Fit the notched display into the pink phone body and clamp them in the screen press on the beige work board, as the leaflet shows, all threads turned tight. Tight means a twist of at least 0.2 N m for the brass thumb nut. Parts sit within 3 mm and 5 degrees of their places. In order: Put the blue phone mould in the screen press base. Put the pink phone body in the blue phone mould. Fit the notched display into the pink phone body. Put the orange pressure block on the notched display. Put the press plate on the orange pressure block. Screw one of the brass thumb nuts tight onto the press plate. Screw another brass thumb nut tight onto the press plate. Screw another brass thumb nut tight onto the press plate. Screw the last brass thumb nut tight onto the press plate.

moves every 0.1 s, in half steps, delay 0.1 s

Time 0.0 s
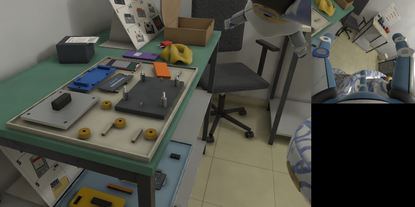C531 R557523368537533587592476469142t500418647i571541647m429541647e587517255

hold
B503501500
B511503500
B521505500
B529507500
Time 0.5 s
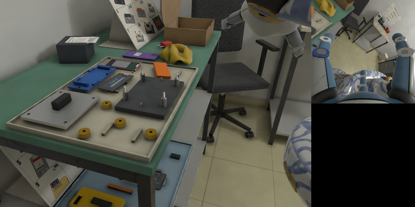C531 R552523368537533587592476469142t500418647i571541647m429541647e582517254

B535509500
B539510500
B539510500
B536509500
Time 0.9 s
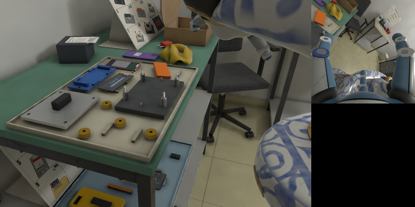C531 R535523365537533587592476469142t500418647i571541647m429541647e566517251

B530507500
B521505500
B511503500
hold
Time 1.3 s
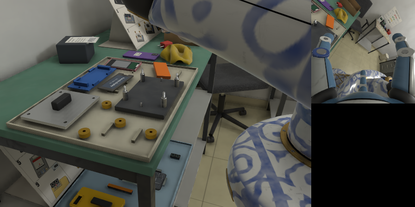C531 R526523363538533587592476469142t500418647i571541647m429541647e556517250

hold
hold
hold
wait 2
R501500502499500498500
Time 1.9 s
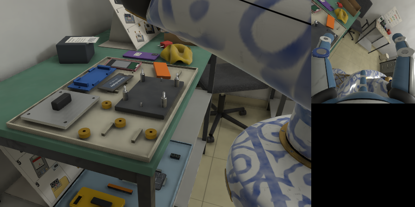C531 R526523363537533587592476469142t500418647i571541647m429541647e556517250

R502504504497502493500
R504510509490504483500
R508516516483504473500e463482515
R510522522476506463500e453478517
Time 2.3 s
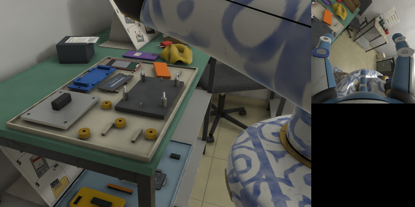C531 R527525365544534583588463469142t500418647i571541647m429541647e552514252

R512526525470508454500e443468524
R516532530460508448500e433458536
R521536532449508442500e423452549
R525540530438506438500e420448561
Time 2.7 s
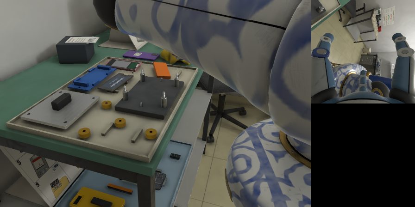C531 R531532371562535570564425481142t500418647i571541647m429541647e537506260

R525542530427506437500e417444574
R527544529417504440500e420438588
R526542528406502445500e426432603
R526540523396498451500e437430615
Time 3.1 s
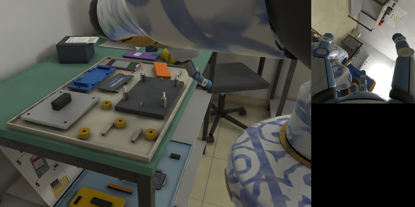C531 R537541377581537545523409534142t500418647i571541647m429541647e520494278

R524536522388496459500e448428626
R521530521383492471500e464426636
R515524522379488481500e484424640
R508514523379482492500e504426641
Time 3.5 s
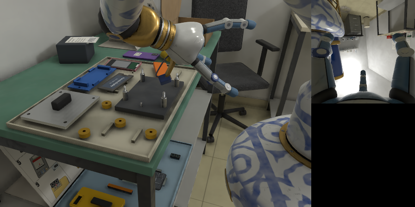C531 R542548380590542514501466594142t500418647i571541647m429541647e511478307

R501506530384474503500e522432633
R490502540391464511500e533442619
R474502554399450516500e538454601
R456504567410436520500e538464582
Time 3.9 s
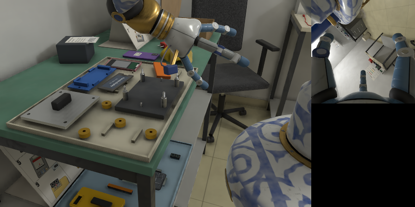C531 R540549389586552500473545585142t500418647i571541647m429541647e517466333

R437508573421424519500e533474566
R421510577431414519500e526482552
R407508576441408516500e523488540
R398502570451408514500e521492535
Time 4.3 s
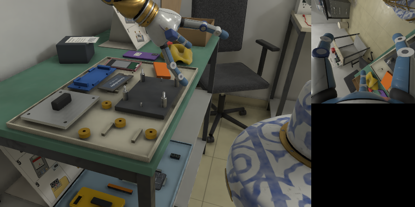C531 R523551406572567517431569521142t500418647i571541647m429541647e523462346

R393496563461408511500e519492531
R393490559468412508500e517492527
R397484550477418506500e515494524
R403478543482424504500e517494518
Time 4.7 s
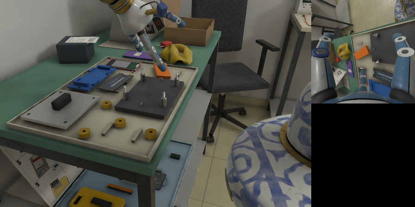C531 R500549419550578538434562458142t500418647i571541647m429541647e527461353

R412472534488430503500e516494515
R425472528492440502500e515494513
R438472522496450500500e511496510
R447476518498460501500e511496508
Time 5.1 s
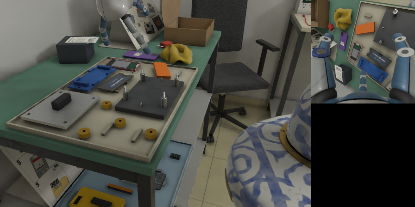C531 R483543427529582550460558429142t500418647i571541647m429541647e530460356

R459482512501470502500
R473486508501478502500
R486492504500488500500
hold
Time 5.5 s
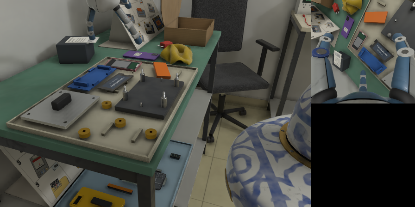C531 R477539429520582554473557423142t500418647i571541647m429541647e531460357

hold
hold
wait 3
R495510503t500505500i495497500m505497500
R487518506t500511500i491495500m510495500
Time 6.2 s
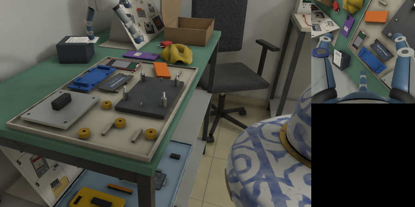C531 R477540429520582554473557423142t500418647i571541647m429541647e530460357

R483522506t500512500i490494500m510494500
R483524506t500510500i491495500m509495500
R484524508t500507500i491495500m509494500
R484524508501500502500t500505500i491495500m509495500
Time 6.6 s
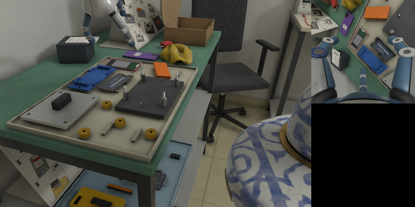C531 R473545430520582554473557423120t500432647i559534647m441534647e526464359

R483524506t500505500i491495500m509495500
R483522506t500506500i492495500m508495500
R484522508t500507500i497498500m503498500
R485522507t500508500i497498500m503498500
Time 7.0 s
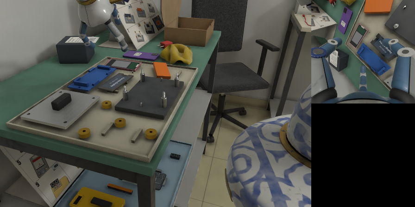C531 R469550432520582554472558423099t500439647i549528647m452528647e522468361

R485524505t500498500i497499500m503499500
R483524506t500501500i491495499m509495499
R484524508501502502500t500501500i499499500m501500500
R484522508t500502500m499500500
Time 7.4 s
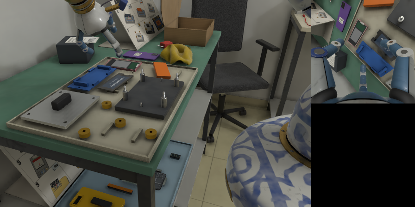C531 R466555433520582554472558423090t500442647i543525647m457525647e518473362

R483522506t500504499m496502500
R483524506
R484522508t500503500
R484522508
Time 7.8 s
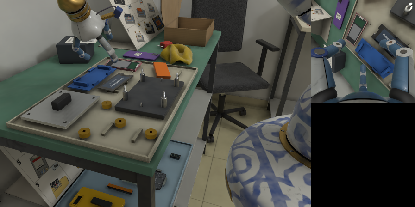C531 R462560435520582554471558423091t500446646i546526647m454527647e515478364

R485522505
R485522505
R485522507
R485522507
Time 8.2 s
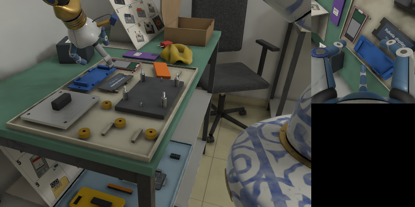C531 R459565436520582554471558423090t500447647i546526647m454527647e512484366

R487522506
R486520504503500501500
R488518503
R493518503
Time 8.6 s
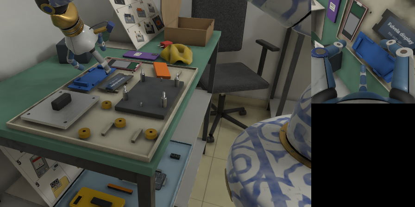C531 R456570437520581555471558424090t500447647i546526647m454527647e509489366

R496522502500500500500
R500524500i499500500m501500500
R500520500t500504500i495497500m506497500
R500510500t500502500i499499500m502499500
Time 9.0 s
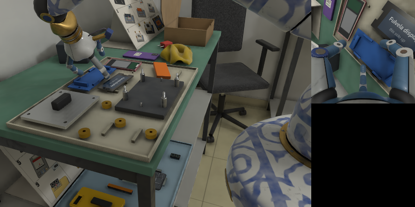C531 R455575438520581555471558424090t500447647i546526647m454527647e508492367

R500506500t500503500i496498500m504497500
R500506500t500499500i501501500m499500500
hold
Rm499501500
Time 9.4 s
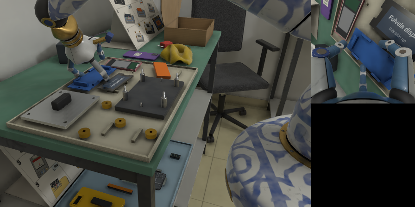C531 R455576438520581555471558424086t500449647i544524647m456525647e508492367

Rt500503500i500501500m503499500
Rt500505500m505498500
hold
Rt500501500i498500500m502500500
Rt500503499i493497499m506497499
Rt500507499i488494499m511494499
Rt500510498i484492497m515492497
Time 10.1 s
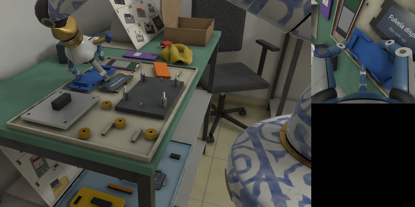C531 R455576438520581555471558424078t500455646i543523647m458523646e508492367

hold
Rt500496501i496501500m503502500
hold
Rm504503500
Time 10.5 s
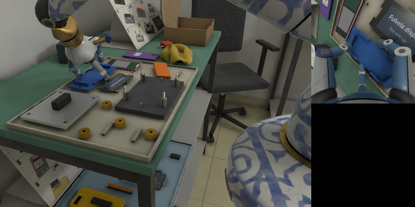C531 R455576438520581555471558424076t500457646i543521647m457522647e508492367

Ri494502500m506502500
Ri493502500m507501500
R502496499m508501500
R510484493i492500500m508500500
R524468485m509499500
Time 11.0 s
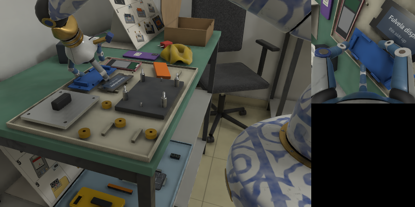C531 R456575437520581555471558424080t500455647i542525647m457525647e508490366

R550458466i491498499m510498499
R574456450i490498499m510497499
R589456441497500499500i489497499m511497499
R593456439m511496499
